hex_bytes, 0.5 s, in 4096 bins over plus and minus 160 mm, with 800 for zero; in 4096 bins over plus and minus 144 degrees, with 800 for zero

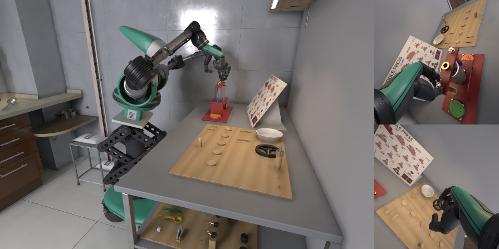R 137 120 1018, 6 100 0, 100 -6 -5, 17, tips 17 24 106, 17 70 108, 6 43 74, -10 40 66, -21 39 59. L 245 211 1488, 1 100 0, -46 0 89, 7, tips 16 -35 124, 24 -59 125, 5 -56 124, -10 -40 58, -21 -40 52. Base. Camera 447, 0 35 94, 100 0 0

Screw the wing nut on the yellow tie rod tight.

800800800800800800D218008008008008008008008008008008008008008008008037FE7A88057FE93EE8B7EF8C98458127938218017BD8188038027FA7F68007F8800800800
